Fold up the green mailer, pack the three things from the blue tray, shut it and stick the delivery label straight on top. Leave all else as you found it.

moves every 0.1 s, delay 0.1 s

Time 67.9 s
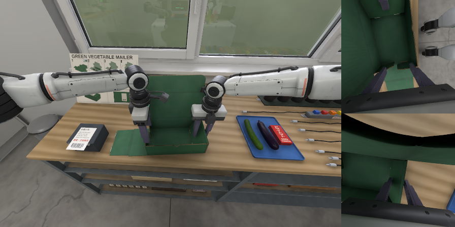C545 R536628343497600500600503503043e592530300 L476616338500600499502499400083e411539302 E500545

R510504501
R510498501500500500465
R506497501
hold
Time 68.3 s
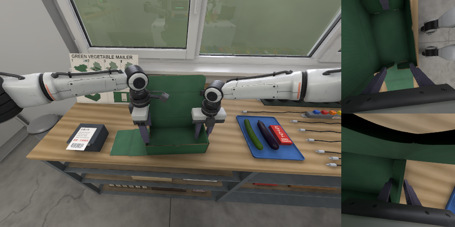C545 R538630342498600500600502503027e593531300 L476616338501600499502499400083e411539302 E500545

hold
R501502502
R499506501
R499510501500500499500
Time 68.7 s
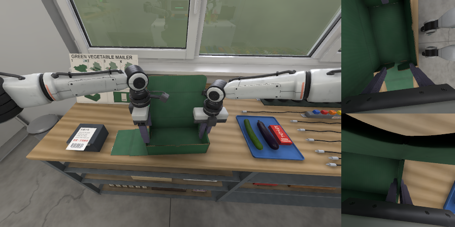C545 R540630342499600500600501503009e593531300 L476616338500600499502499400083e411539302 E500545

R499513501500500499497
R499512501
R499509500
hold
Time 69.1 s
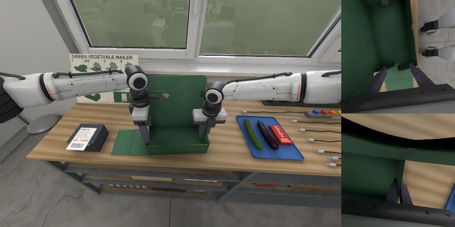C545 R540632343500600501600500503009e593532301 L476616338500600498502498400083e411540302 E500545

hold
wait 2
L489501499500500501487
Re499504501 L479493499e484491493
L467495500501499500500
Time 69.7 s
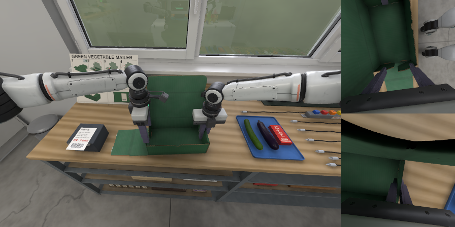C545 R540632343500600501600500503009e593532300 L474616338500600498502498400083e410539301 E500545

L457505500501499500500
L452512500501499500500
L451514502500498500500
L452517507500498500500
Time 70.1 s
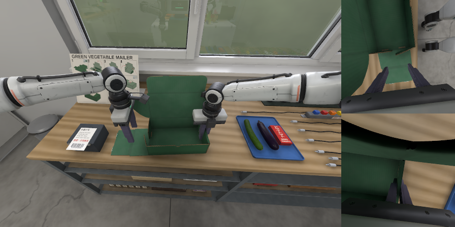C545 R541633343501600501600499503009e593533300 L457617337500600500503500400070e396539294 E500545

L454519512500497500500e482503485
L456521514500496500500
L458522515500496501500
L467525512500497501500
